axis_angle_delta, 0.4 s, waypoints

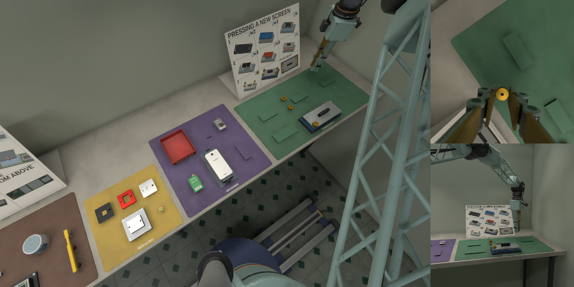R 901 576 82, 1 0 -100, -73 -68 -1, 25. Base. Camera 19 260 742, 28 36 -89, 79 -61 0

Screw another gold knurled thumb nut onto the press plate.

position: -2.6 -6.4 2.7; rotation: 0.00 0.05 1.00 13.9; gripper: 1.7
base: 0.0 0.0 0.0
